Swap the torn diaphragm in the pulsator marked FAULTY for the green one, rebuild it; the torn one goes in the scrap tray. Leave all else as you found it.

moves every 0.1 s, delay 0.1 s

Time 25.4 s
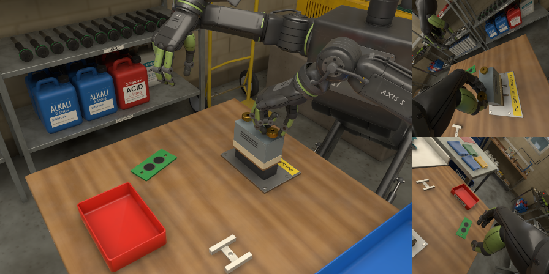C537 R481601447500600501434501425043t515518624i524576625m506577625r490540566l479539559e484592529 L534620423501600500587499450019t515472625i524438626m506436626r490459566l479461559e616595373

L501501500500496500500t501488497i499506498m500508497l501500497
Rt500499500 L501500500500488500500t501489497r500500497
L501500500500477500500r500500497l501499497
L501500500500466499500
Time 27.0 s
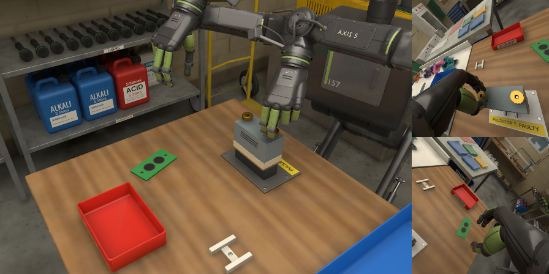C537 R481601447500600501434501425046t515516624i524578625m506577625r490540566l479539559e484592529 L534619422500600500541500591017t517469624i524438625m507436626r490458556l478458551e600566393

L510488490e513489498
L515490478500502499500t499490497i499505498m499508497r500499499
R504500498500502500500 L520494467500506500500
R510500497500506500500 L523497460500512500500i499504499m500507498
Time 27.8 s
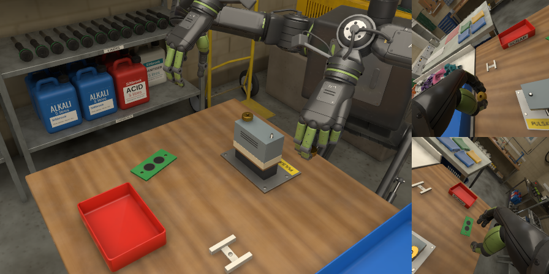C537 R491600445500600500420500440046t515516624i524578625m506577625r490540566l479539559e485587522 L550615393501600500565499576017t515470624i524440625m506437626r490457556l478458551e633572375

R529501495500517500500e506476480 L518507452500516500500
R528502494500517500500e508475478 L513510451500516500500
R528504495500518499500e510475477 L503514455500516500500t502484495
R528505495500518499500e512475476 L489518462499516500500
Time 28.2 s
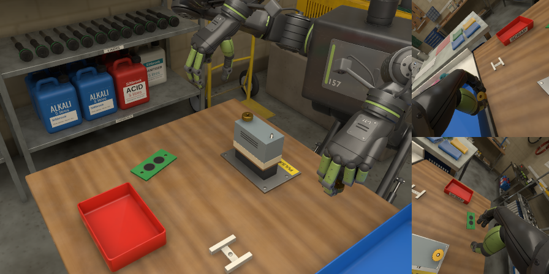C537 R504601442500600500407500464046t515516624i524578625m506577625r490540566l479539559e488576513 L554619373501600501581499559016t515470624i524440625m506437626r490457556l478458551e648582370

R527506495500517500500e514474476 L474520475499516501500
R527508495500517500500e516474477 L462522492499516501500
R526511495500517499500e518476477 L455521506499516500500
R524514496500517499500e517481477 L453519514500516500500
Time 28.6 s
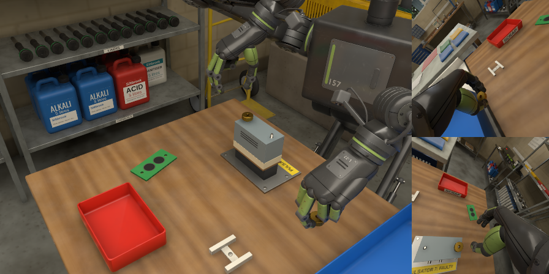C537 R515605440500600500401500489046t515516624i524578625m506577625r490540566l479539559e495565503 L539628367501600500593499537016t515470624i524440625m506437626r490457556l478458551e637588369

R520517497500516500500e516485479 L454517519500516500500
R515521498500514500500e513488483 L455516522500516501500
R510521499500509500500e509492489 L456517525500517501500
R504518500500504500500e505495496 L457517525499517501500
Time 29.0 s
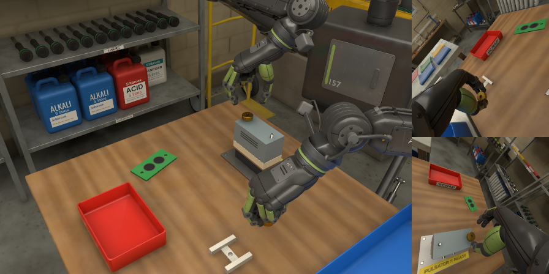C537 R522613438499600500400499509046t515516624i524578625m506577625r490540566l479539559e500560495 L520635375501600501599499513016t515470624i524440625m506437626r490457556l478458551e619593372

R501512501e502498500 L459518525499516500500
L462519524500514500500
L468520521500511501500
L476519516
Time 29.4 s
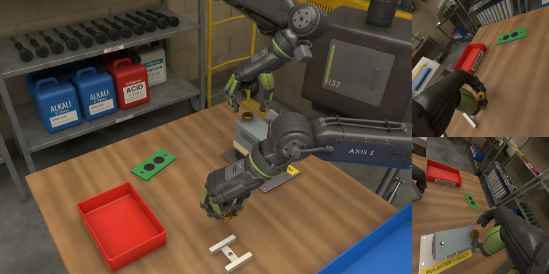C537 R522616439500600500400500510046t515516624i524578625m506577625r490540566l479539559e501559495 L503644386501600500600499492016t515470624i524440625m506437626r490457556l478458551e602600380

L486517510
L494514505500500500500t501487496i499506498m500508497
L499510501t500490497i499504498m500507497
L500508501
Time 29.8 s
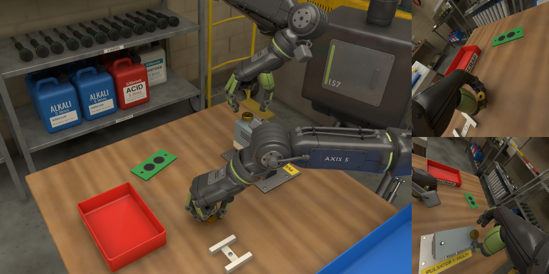C537 R522616439500600500400500510046t515516624i524578625m506577625r490540566l479539559e501559495 L499650388501600500600499491017t515470624i524440625m506437626r490457556l478458551e597603383

L501505501
Lt501489497
Lt501487497i499505499
L501502499t501485495m500508497
Lt502483495i499506498m500509497
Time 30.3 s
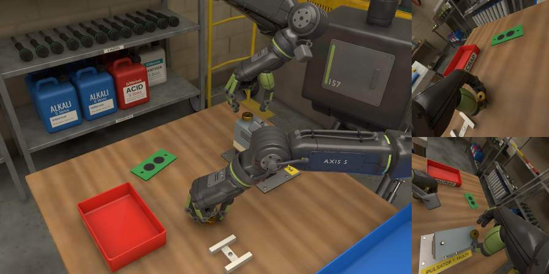C537 R522616439500600500400500510046t515516624i524578625m506577625r490540566l479539559e501559495 L499651388501600500600499491017t515471624i524440625m506437625r490457556l478458551e597604383

hold
hold
Lt501484495
hold
R501501501
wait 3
R501507501t500505500i500495500m500495500e502496501 Lt501492498i499503499m500505498
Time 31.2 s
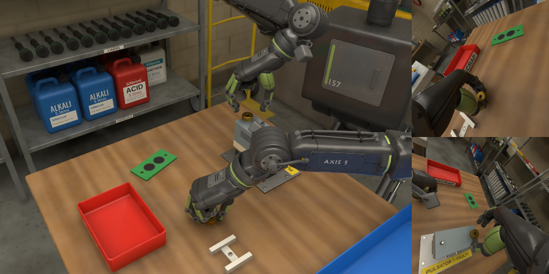C537 R522616439500600500400500510046t515516624i524578625m506577625r490540566l479539559e501559495 L499651388501600500600499491016t515470624i524441625m506437625r490457556l478458551e598604383

R500513501e504493502 Lt499500500i500501500m500501500
R500514501499500499500t500505500i500495500m500495500e503494502 L501501501t500502500i500498500m500498500
R500512501t500504500i500495500m500495500e502497501 Lt500504500i500496500m500496500
R500508501t500504500i500495500m500495500e501499500 L501501500t500509500i500487500m500488500r500501502l500501501
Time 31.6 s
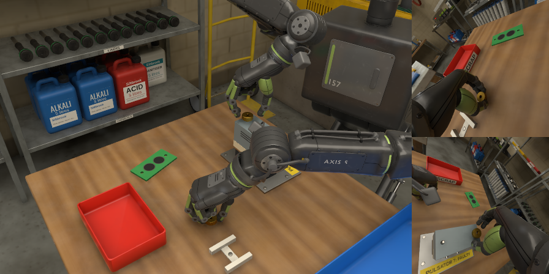C537 R522621439501600500401501510036t515521624i524572625m506572625r490540566l479539559e502557496 L499651388501600500600499491020t515473624i524439625m506436626r490457556l478458551e598604383

Rt500504500i500495500m500495500 L501500500t500513500i500484501m500485500r500504503l500500503
Rt500504500i500495500m500495500 L501498500t500509500r500501505l500501503
Rt500505500i500495500m500495500 L501496501t500504500i500494500m500494500r500501504l501502506
Rt500505500i500495500m500495500 L500491501m500500499r500499505
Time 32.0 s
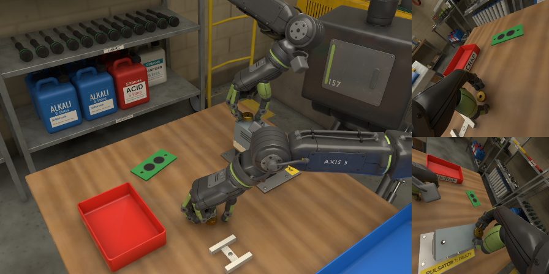C537 R522622439501600499400501510025t515526625i524566625m506566626r490540566l479539559e502557496 L499650388501600500600499491047t515484624i524424626m506421626r490459560l478459554e598604382

Rt500505500i500495500m500499500 L500486500m500502500r500501505
Rt500505500i500500499 L501484500r500501504l500500502
Rt501509497i499495498m500494497r500500499l500500499 L501486501r500500502l500500502
Rt502519493i498490496m500488495r500500497l500500498 L501492501r500500501
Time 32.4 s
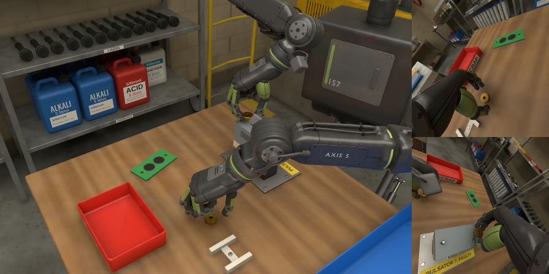C537 R522622439501600499401501510020t515529625i524564625m506565626r490540566l479539559e502557496 L499645388501600500600499491046t515484624i524423625m506422625r490460565l479461559e597601383

Ri498489497l501500497
Rt501518494r500500497
Rr500500497l501501497
Rr500500497
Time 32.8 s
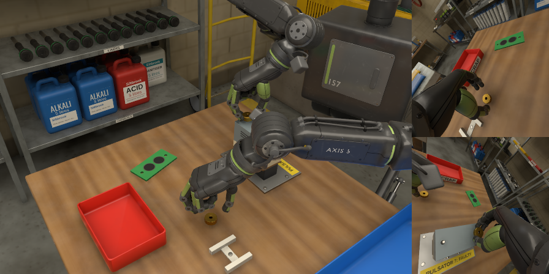C537 R522622439501600499401501510017t516531624i523563625m506563625r490540563l479539556e502557496 L499643388501600500600499491046t515484624i524423625m506423626r490460566l479461560e597600383

R501500500500498500500r500500497l500500498
R501500500500491500500r500500497l500500498e501496507
R501500501500484501500
R501499500500477501500r500501497l500501498
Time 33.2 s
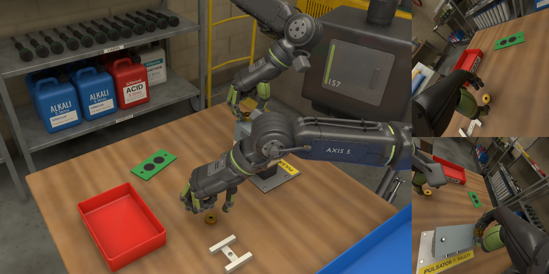C537 R522622439500600500400500497017t516531624i523563625m506563625r491540559l479540553e502556498 L499643388501600500600499491046t515484624i524423625m506423626r490460566l479461560e597600383

R501499500500473500500t500520493i499489497
R501499500499471500500t499523492i499487496m500489496
R501499499499470500500t497525490i498486495m500489495r499501499l500501499 L501500500
R501499498499470500500t495525490i497486495m500489495
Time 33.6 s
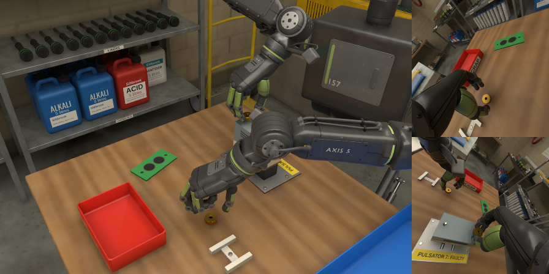C537 R521622440500600500410501457014t522532624i524563625m505560625r490541557l479541552e496561509 L499643388501600500600499491046t515484624i524423625m506423626r490460566l479461560e597600383

R502499498499470500500t493524490r499501499l500501499
R502499498499470500500t490524490i498485495m501491496r500501499
R502499498499470500500
R502499500499470501500t487523490r500502499
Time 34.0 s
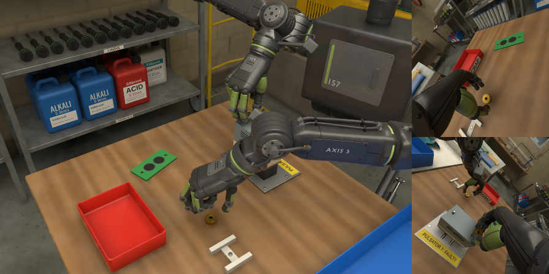C537 R522622439501600500437500422012t524533623i523561625m506560625r490542556l478542551e490569520 L499643388501600500600499491046t515484624i524423625m506423626r490460566l479461560e597600383

R501499501499471500500i498488496m500490495
R500499501500475500500t486522491i498491497m500489495
R500499501500479500500t484522490
R500499501499488500500
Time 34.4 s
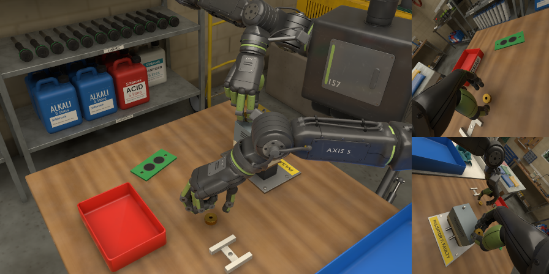C537 R522622439500600500470500405011t524534623i523560625m505561625r490543556l478542551e488577527 L499643388501600500600499491046t515484624i524423625m506423626r490460566l479461560e597600383

R499499501499496500500
R498499500t486523490m501487494
Rt490523490i499493497m500485493
hold
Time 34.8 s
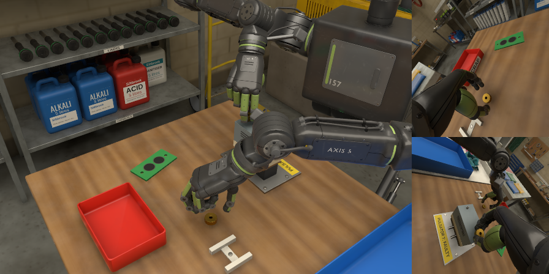C537 R523622439500600499474499403014t514532624i523557624m506564626r490543556l478542551e488577528 L499643388501600500600499491046t515484624i524423625m506423626r490460566l479461560e597600383

hold
Ri499496498
hold
L498501501
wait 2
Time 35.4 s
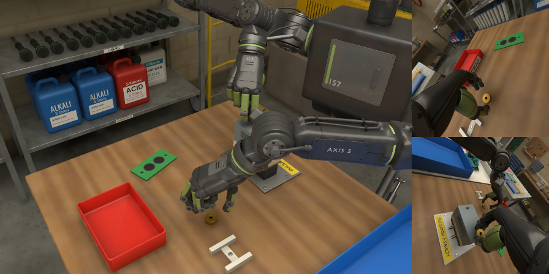C537 R523622439500600499474499403014t514532624i524557624m506564626r490543556l478542551e488577528 L499643388501600500600499491046t515484624i524423625m506423626r490460566l479461560e597600383

Rt495524490
hold
Rt496519493i499497499m500488495
Rt498506498i500499499m500496498
Rt500499500i500501500m500501500 L500501500
Rt499497500i500503500m500503500
Rt498496499i500505500m500505500 L500501500
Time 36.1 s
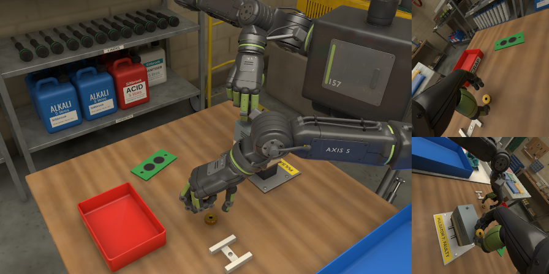C537 R522622439500600499474499403018t516529624i524559624m506564626r490543556l478542551e488577529 L498643388501600500600499491046t515484624i524423625m506423626r490460566l479461560e597600383

Rt498487500i501517501m500513500r500498504l500499504
Rt499486500i501519501l500499503
Rt500489501i499513501r500498507l501498506
Rt501497500i499503500l500500503
